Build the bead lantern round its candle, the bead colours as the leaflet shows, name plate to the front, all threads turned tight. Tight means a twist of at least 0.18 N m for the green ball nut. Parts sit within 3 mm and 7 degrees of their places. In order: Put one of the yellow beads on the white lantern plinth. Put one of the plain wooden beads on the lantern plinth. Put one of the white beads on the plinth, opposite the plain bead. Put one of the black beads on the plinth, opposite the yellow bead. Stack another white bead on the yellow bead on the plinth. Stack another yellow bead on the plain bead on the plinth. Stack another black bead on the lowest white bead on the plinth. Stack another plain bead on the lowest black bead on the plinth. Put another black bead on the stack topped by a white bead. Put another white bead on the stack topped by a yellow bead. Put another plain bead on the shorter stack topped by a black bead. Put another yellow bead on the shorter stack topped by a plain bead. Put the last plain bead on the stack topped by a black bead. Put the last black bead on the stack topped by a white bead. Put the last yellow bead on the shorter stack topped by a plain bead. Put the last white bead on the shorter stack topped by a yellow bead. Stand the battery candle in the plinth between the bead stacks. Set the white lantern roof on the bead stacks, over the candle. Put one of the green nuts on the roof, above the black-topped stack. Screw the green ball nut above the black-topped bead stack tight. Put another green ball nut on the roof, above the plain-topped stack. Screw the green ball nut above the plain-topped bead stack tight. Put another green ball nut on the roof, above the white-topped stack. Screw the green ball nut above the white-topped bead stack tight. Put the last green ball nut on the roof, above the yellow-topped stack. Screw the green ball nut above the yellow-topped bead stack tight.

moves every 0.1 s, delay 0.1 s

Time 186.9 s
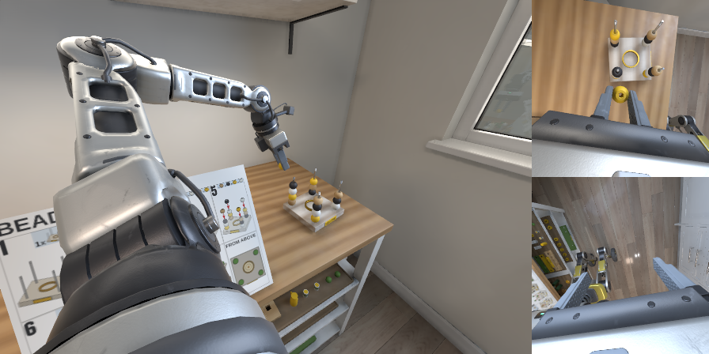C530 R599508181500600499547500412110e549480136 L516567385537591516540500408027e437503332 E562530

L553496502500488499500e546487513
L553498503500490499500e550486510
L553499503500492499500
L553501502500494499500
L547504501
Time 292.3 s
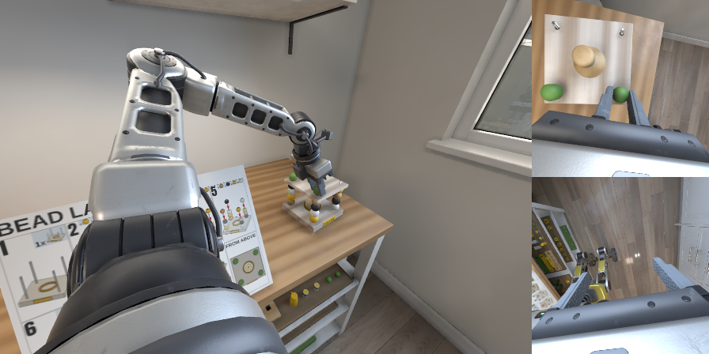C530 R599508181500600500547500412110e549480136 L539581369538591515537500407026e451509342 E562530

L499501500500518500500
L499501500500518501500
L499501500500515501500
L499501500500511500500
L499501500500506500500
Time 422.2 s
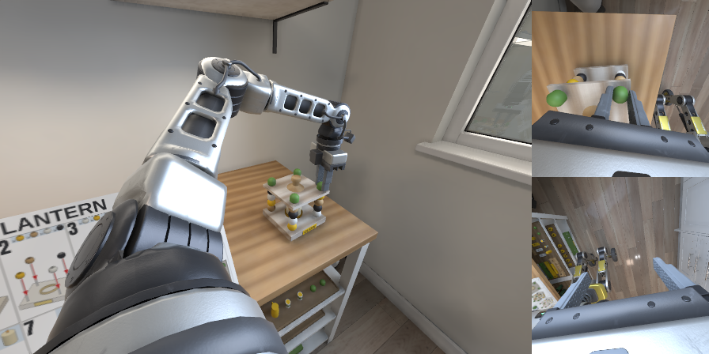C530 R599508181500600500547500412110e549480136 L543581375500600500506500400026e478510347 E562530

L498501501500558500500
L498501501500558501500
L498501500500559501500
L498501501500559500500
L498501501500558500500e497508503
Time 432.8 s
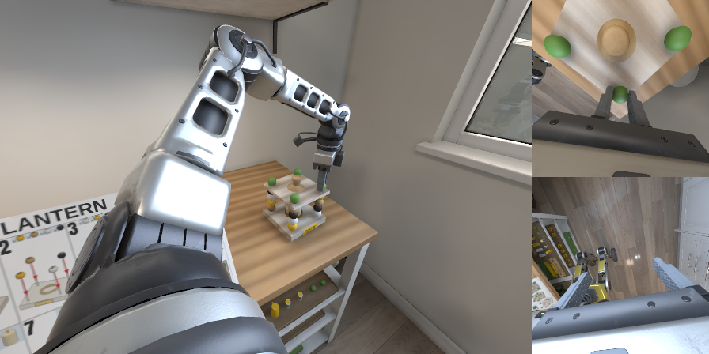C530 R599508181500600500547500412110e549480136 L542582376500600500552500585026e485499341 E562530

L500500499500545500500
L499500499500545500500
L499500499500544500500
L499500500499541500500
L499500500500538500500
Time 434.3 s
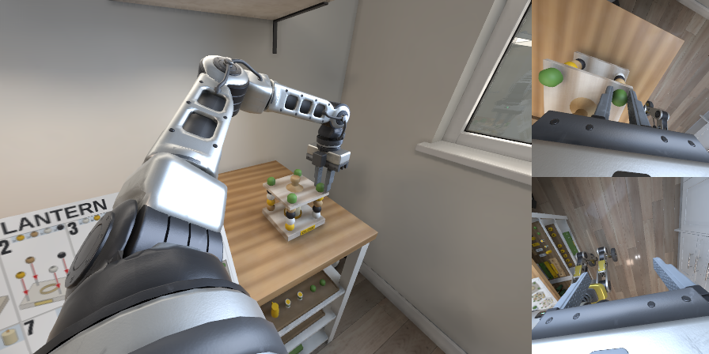C530 R599508181500600500547500412110e549480136 L543581375501600499552499414026e478509346 E562530

L497504503501523501500
L497504503501517501500
L498504502500509501500
hold
hold
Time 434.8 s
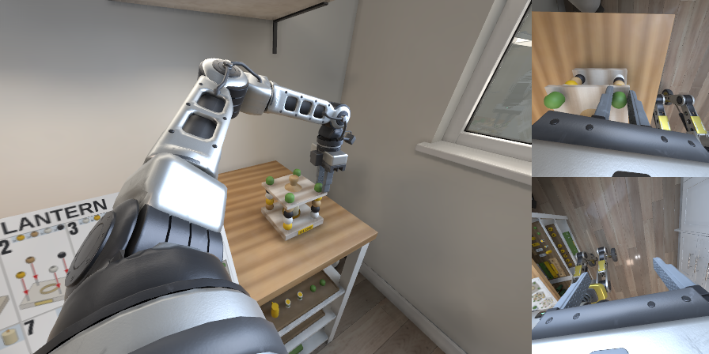C530 R599508181500600500547500412110e549480136 L543582375501600499528499404026e479509347 E562530

L500501501500500500500
hold
hold
hold
L500500500
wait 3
L500500500500500500520
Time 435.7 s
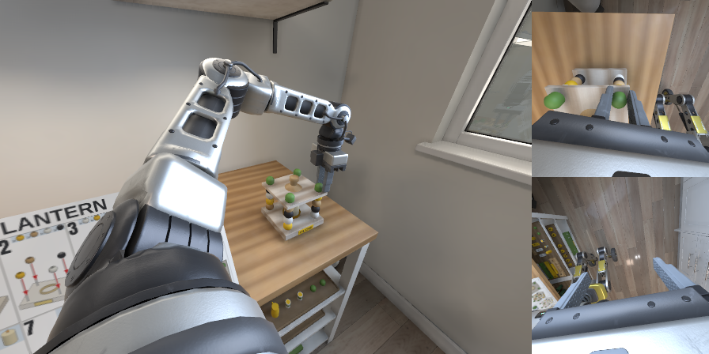C530 R599508181500600500547500412110e549480136 L543582375501600499528499404026e479509346 E562530

hold
hold
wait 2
L499498501
L498494502501500501500
L498485501502500501500
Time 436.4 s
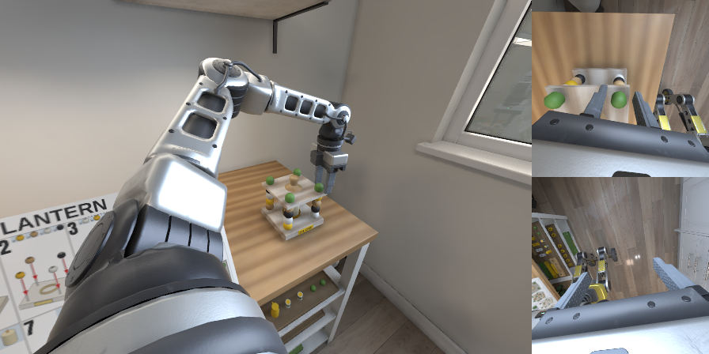C530 R599508181500600500547500412110e549480136 L543581375500600499528499404046e479509346 E562530

L501473499501500500524
L507467493501500498500
L516468485501500497500
L524475476501500495500
L529483470502501494500
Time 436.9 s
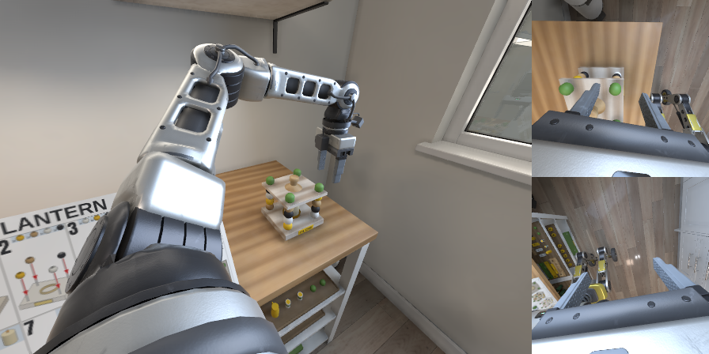C530 R599508181500600500547500412110e549480136 L546567372503600502528501404070e478503344 E562530

L531488469502501493500
L530491470502500493500e510493495
L526492474501500494500
L521494479501500495500
L515496485501500496500
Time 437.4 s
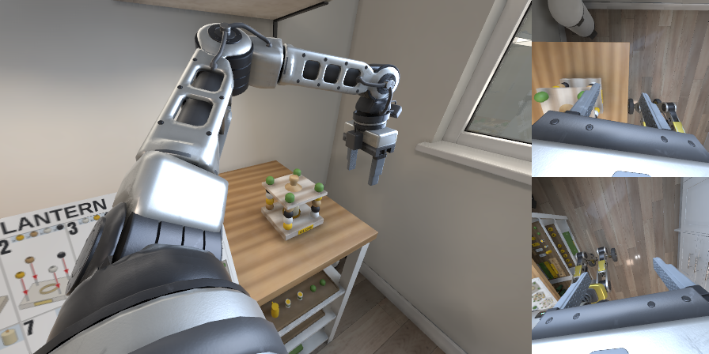C530 R599508181500600500547500412110e549480136 L562560356514599505528501404070e483498340 E562530

L509498491
L505499496500500499500
hold
hold
L500500500
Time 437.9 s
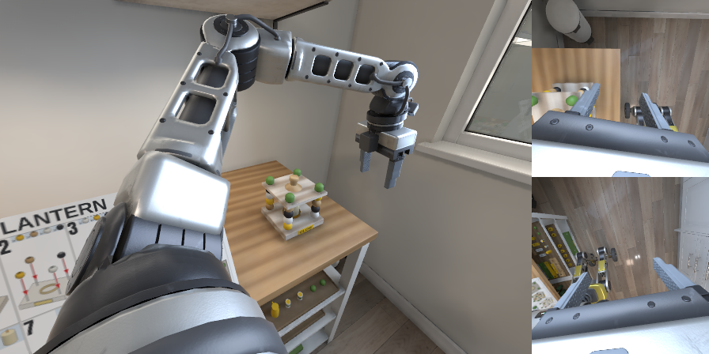C530 R599508181500600500547500412110e549480136 L567559351518598507528501404070e485496339 E562530

hold
hold
hold
hold
hold
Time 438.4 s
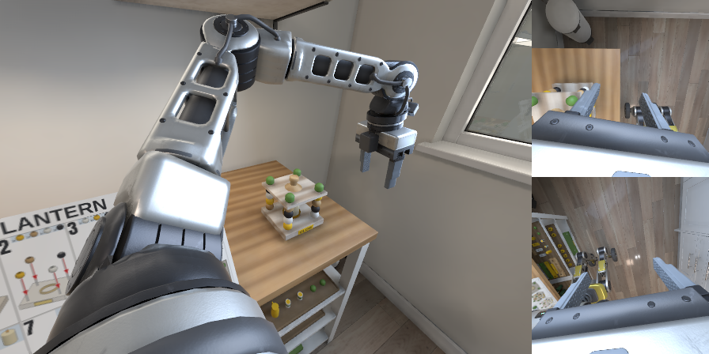C530 R599508181500600500547500412110e549480136 L567559351518598506528501404070e485496339 E562530

hold
hold
hold
hold
hold
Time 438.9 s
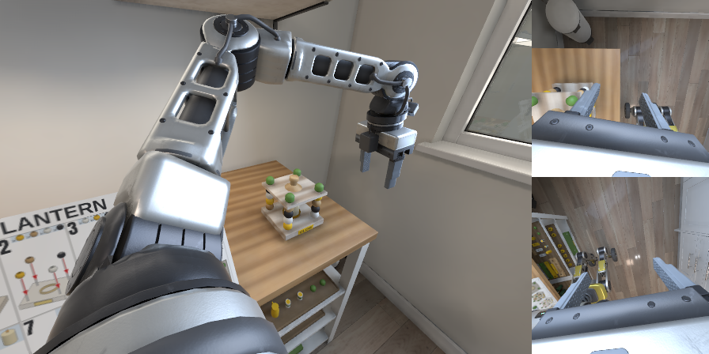C530 R599508181500600500547500412110e549480136 L567559351518598506528501404070e486496339 E562530

done
